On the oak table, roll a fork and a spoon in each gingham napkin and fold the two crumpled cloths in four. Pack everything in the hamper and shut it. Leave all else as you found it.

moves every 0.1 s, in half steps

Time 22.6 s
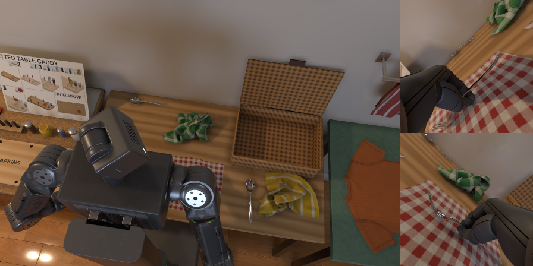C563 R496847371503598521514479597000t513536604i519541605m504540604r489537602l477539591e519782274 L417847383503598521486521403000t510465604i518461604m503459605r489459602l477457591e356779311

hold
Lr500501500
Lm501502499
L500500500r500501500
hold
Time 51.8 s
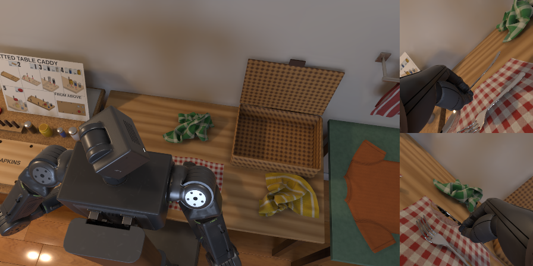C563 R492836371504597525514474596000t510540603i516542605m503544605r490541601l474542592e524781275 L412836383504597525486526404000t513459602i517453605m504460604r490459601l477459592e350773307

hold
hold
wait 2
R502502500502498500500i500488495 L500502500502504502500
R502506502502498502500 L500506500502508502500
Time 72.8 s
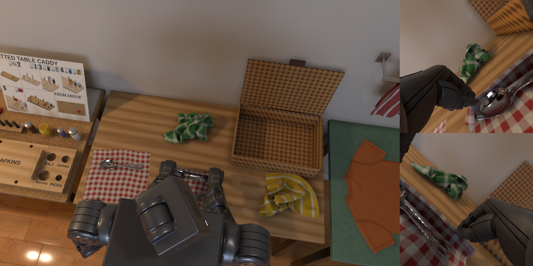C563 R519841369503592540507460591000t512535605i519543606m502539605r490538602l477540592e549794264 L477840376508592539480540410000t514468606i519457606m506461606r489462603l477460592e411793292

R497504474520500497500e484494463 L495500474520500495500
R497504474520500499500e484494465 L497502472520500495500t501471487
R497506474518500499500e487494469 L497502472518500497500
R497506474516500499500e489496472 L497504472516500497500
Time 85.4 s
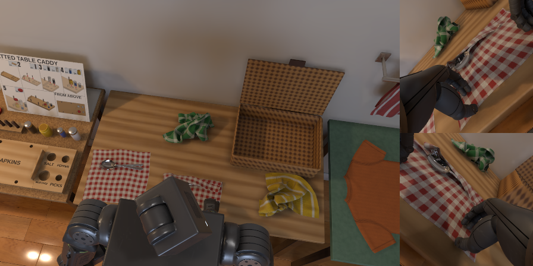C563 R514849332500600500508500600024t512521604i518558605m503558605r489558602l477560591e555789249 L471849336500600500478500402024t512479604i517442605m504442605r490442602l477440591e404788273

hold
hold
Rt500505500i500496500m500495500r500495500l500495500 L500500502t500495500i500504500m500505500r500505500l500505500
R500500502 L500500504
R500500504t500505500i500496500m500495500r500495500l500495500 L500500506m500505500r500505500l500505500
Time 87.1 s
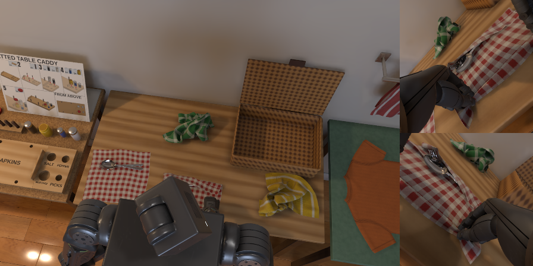C563 R514849334500600500508500600000t513532606i519543606m503540607r489539602l477540592e555789251 L471849339500600500478500402000t513467606i518455606m503460607r489461602l477460592e404788275

Rt503526488i498487494m501492495 Lt501482494i499510497m500506497
Rt502527487i498486494m501491495 Lt502474489i498514494m501507495
Lt502473488i498515494m501508496
Rt503526488m502493496
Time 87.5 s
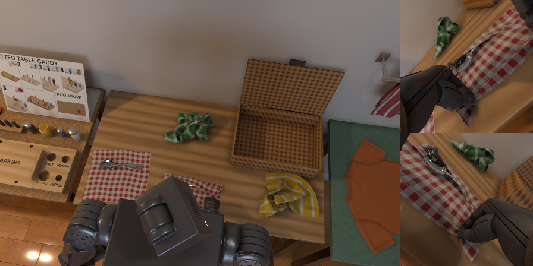C563 R514849334500600500508500600000t513534605i515544606m503539606r489539602l477540592e555789251 L471849339500600500478500402000t513466606i516456606m504462605r489461602l477460592e404788275

R500498502 L500498500t503473488i500515494
R500492502 L500494500
R500486502 L500486500t501472488
R500478500 L500480500t502473488
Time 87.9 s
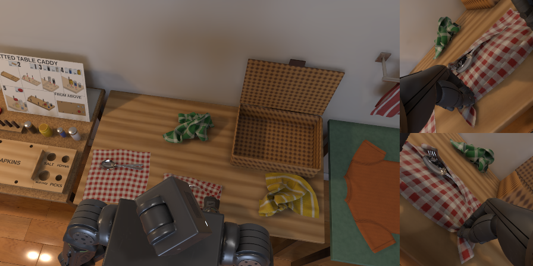C563 R514848334500600500508500600000t514535605i514546606m503539606r489539602l477540592e555789251 L471848339500600500478500402000t513464605i517455606m504465604r489461602l477460592e404788275

R500474500 L500474502
R500472500 L500474502
R500472502 L500472502
R502472504 L500472502
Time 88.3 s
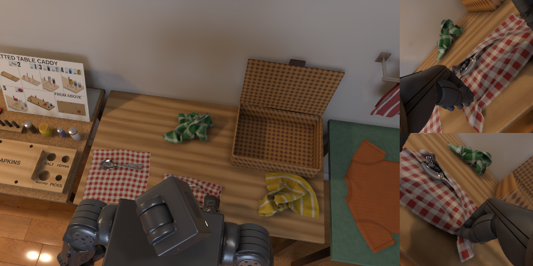C563 R514844335500600500508500600000t514535605i514546606m503539606r489539602l477540592e556789250 L471844339500600500478500402000t513461605i517455606m504465604r489461602l477460592e403788275

R502474506 L500474504
R500476506 L500476504t500502500i501503499m499494501r500497500l500496500
R500480506 L500478504
R500482504 L500482502r500497500
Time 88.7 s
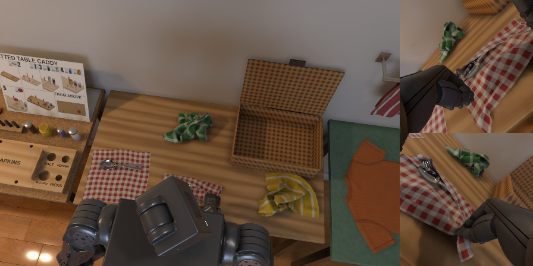C563 R514840335500600500508500600000t514535605i514546606m503539606r489539602l477540592e556789251 L471840339500600500478500402000t513462605i518455606m504462604r489460602l477458592e403788275

R500488504 L502486502t500499499i500505498
Ri502483493 Li500504499
R500496500 Lm500498501
L500500500i499504499
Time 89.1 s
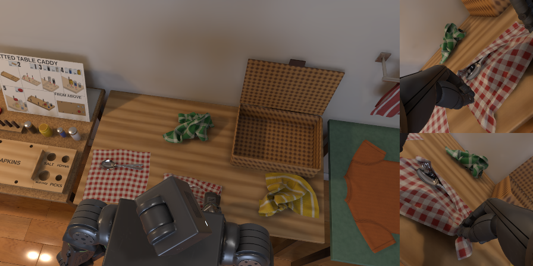C563 R514839336500600500508500600000t516537604i519546607m503536604r489539602l477540592e556789251 L471839340500600500478500402000t513463604i519455606m503460604r489458602l477456592e403788275

Rt500522489
Lt499498499
R500500500
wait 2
R500500502
hold
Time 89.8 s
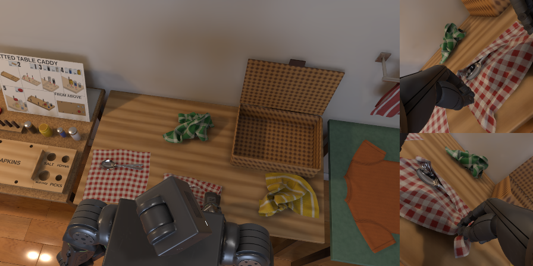C563 R514839336500600500508500600000t516538604i521545606m504535603r489539602l477540592e556789251 L471839340500600500478500402000t513463604i518456606m503460604r489458602l477456592e403788275

hold
Li500503499
hold
hold
Lt500498499
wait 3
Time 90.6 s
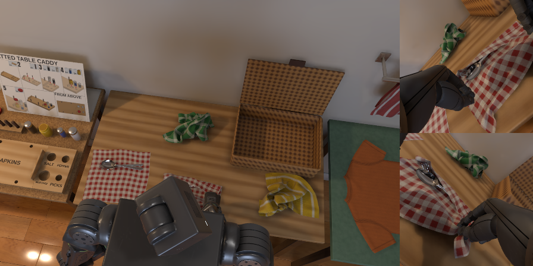C563 R514839336500600500508500600000t516538604i521545606m504535603r489539602l477540592e556789251 L471839340500600500478500402000t513464604i518457606m503460604r489458602l477456592e403788275

Lm500499500
hold
Lt499497498
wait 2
L502502498t499501499i500498500m500496501r500496500l499497500
L504504496t499511501i501488502m500486502r500488501l499489501
L506510494t499520500i502482501m499482502r500483501l499484501
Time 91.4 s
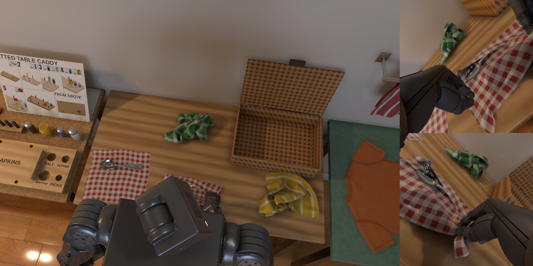C563 R514839336500600500508500600000t516538604i521545606m504535603r489539602l477540592e556789251 L471839340500600500478500402004t512469604i518454607m503452605r489451603l476450592e403788275

L508514494t500519501i500481501m500482501r500483500l501483500
L508516496i500486499
L506518498t501505500i499493498m501494499l501494499
L502520498m500498499
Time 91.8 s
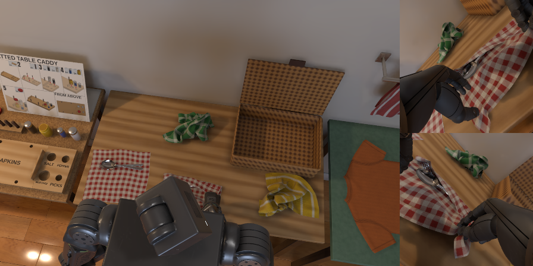C563 R514839336500600500508500600000t516538604i521545606m504535603r489539602l477540592e556789251 L472842339500600500478500402035t512485604i518437606m504438605r489438602l477436592e405788275

L500520498
L500520498
L500520500t500499501i499501500
L500520500
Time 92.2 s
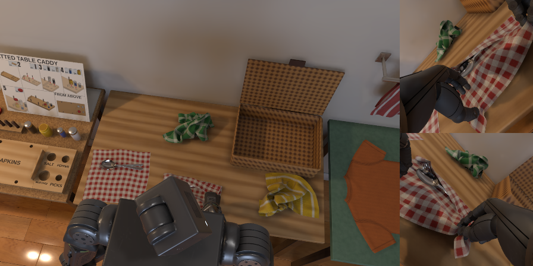C563 R514839336500600500508500600000t516538604i521545606m504535603r489539602l477540592e556789251 L473845339500600500478500402035t512485604i518437605m503438605r489437602l477436592e405789274

L500520500
L500520500t500499500
L500518500
L500516500e498502508
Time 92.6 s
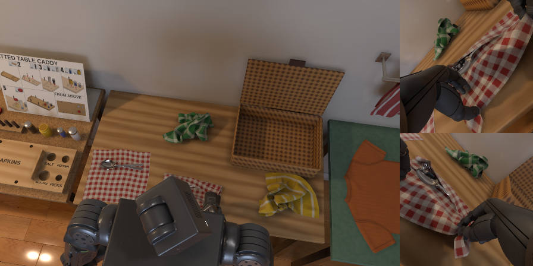C563 R514839336500600500508500600000t516538604i521545606m504535603r489539602l477540592e556789251 L472849339500600500478500402033t512483605i517438605m503438605r489437602l477436592e406789275

L500512500
L500508500
hold
hold
Lt500498500i500502500m500501500r500502500l500501500
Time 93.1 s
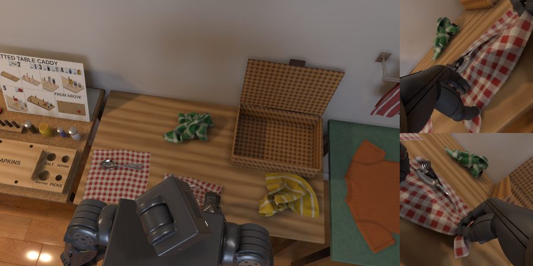C563 R514839336500600500508500600000t516538604i521545606m504535603r489539602l477540592e556789251 L473850339500600500478500402033t512483605i517438605m503438605r489437602l477436592e406789275

Lt500495500i500505500m500505500r500506500l500505500
hold
Lt500495500i500506500m500505500r500506500l500505500
Lt500495500i500506500m500505500r500506500l500505500
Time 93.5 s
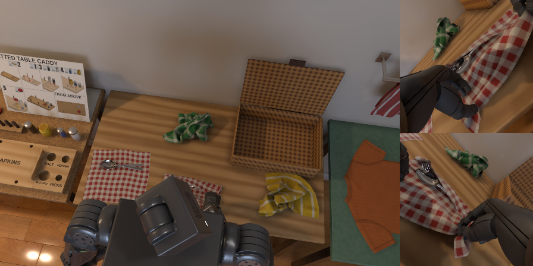C563 R514839336500600500508500600000t516538604i521545606m504535603r489539602l477540592e556789251 L473850339500600500478500402024t512479605i517442606m503443605r489444603l477441592e406789276

Lt500495500i500506500m500505500r500506500l500505500
Lt500495500i500506500m500505500r500506500l500505500
Lt500495500i500507500m500505500r500506500l500505500
Lt500495499i500507499m500505500r500506500l500505500
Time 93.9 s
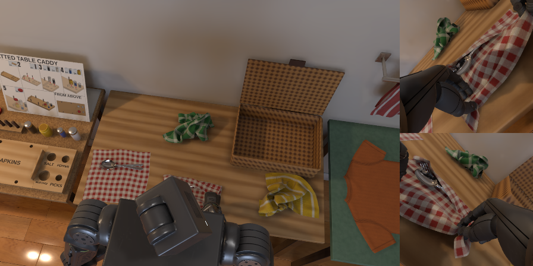C563 R514839336500600500508500600000t516538604i521545606m504535603r489539602l477540592e556789251 L473849339500600500478500402012t512473605i517449606m503449605r489451603l477447592e406789276

Lt500495499i500507499m500505500r500506500l500506500
Lt500495500i500507500m500505500r500506499l500506500
Lm500505500r500506499l500506500
Lt500497500i500506499m500505500r500506500l500506500
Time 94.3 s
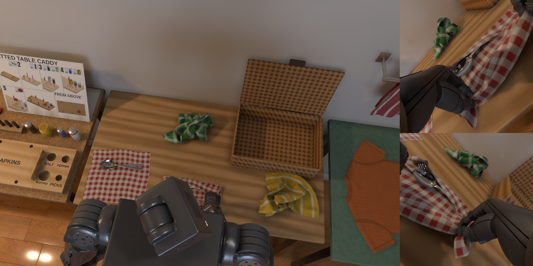C563 R514839336500600500508500600000t516538604i521545606m504535603r489539602l477540592e556789251 L473849339500600500478500402001t512469605i517455606m503455605r489459602l476454592e406789276

Lt500495500i500507498m500505500l500506500
Lt500495500m500505500l500505500
Lt500494500m500505500
Lt501493498m500502499
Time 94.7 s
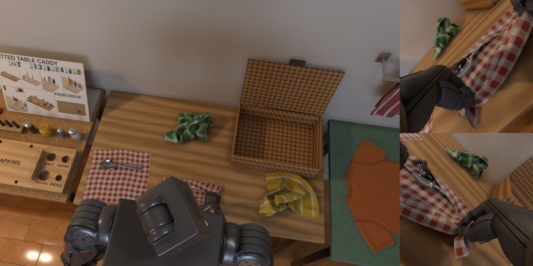C563 R514839336500600500508500600000t516538604i521545606m504535603r489539602l477540592e556789251 L473849339500600500478500402000t512468606i518457606m503459606r489462603l476460592e406789276

Lt502481492i499512495m501506497
Lt504470486i498518492m501509495
Lt504467483i497520491m501510495
hold
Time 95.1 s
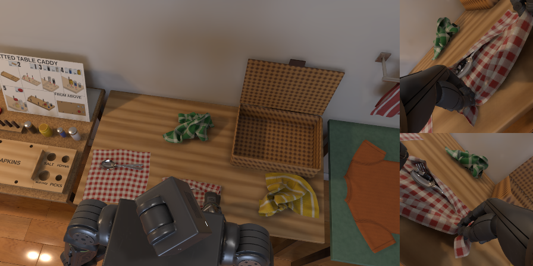C563 R514839336500600500508500600000t516538604i521545606m504535603r489539602l477540592e556789251 L473849339500600500478500402000t513466605i519457606m504461605r489462603l476460592e406789276

L500502502
hold
L500502502
L500502502
L500502504
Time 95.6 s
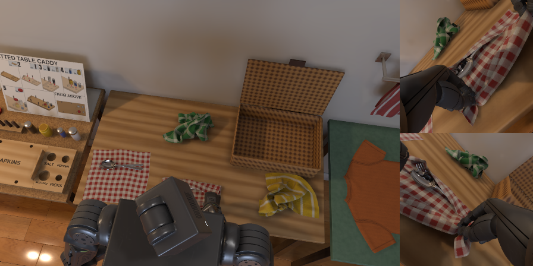C563 R514839336500600500508500600000t516538604i521545606m504535603r489539602l477540592e556789251 L473849339500600500478500402000t514466605i520457606m506461605r489462603l476460592e406789276

hold
hold
L500502504
hold
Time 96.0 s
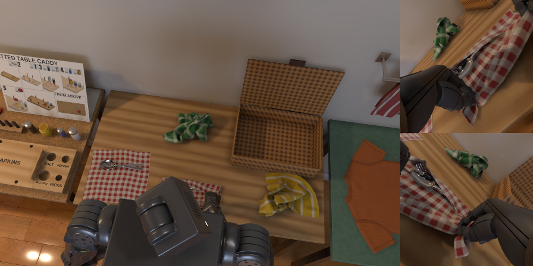C563 R514839336500600500508500600000t516538604i521545606m504535603r489539602l477540592e556789251 L473849340500600500478500402000t514466605i520457606m506461605r489462603l476460592e406789276

hold
L498502504
hold
hold
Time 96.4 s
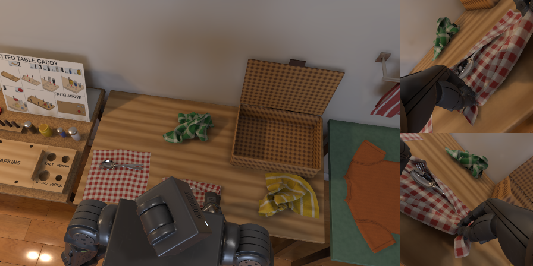C563 R514839336500600500508500600000t516538604i521545606m504535603r489539602l477540592e556789251 L473849340500600500478500402000t514466605i520457606m506461605r489462603l476460592e406789276

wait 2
L500502500
L500500500
L500494500
L498488500
L498480500
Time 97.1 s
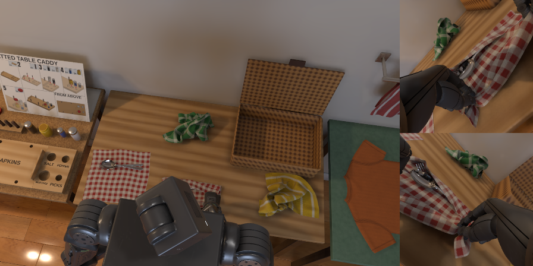C563 R514839336500600500508500600000t516538604i521545606m504535603r489539602l477540592e556789251 L473848340500600500478500402000t514466605i519457606m506461605r489462603l476460592e406789276

L498476500
L498472500
L498472502
L498470502
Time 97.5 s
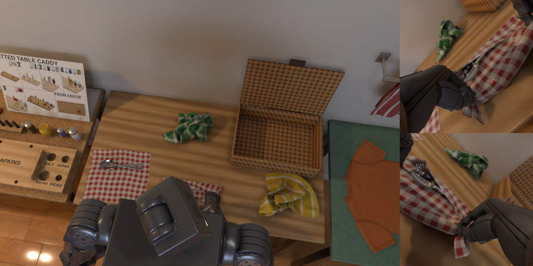C563 R514839336500600500508500600000t516538604i521545606m504535603r489539602l477540592e556789251 L472844341500600500478500402000t514466605i519457606m506461605r489462603l476460592e405789276

L498472502
L500474502
L500478502
L500480502
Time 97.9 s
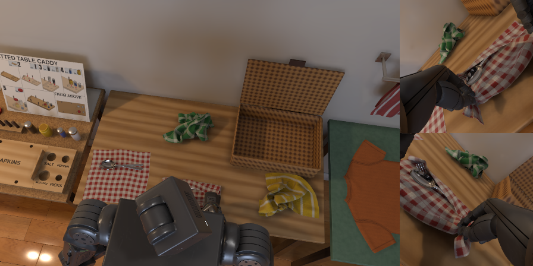C563 R514839336500600500508500600000t516538604i521545606m504535603r489539602l477540592e556789251 L472840341500600500478500402000t514466605i519457606m506461605r489462603l476460592e404789276

L498486502
hold
hold
L500498500
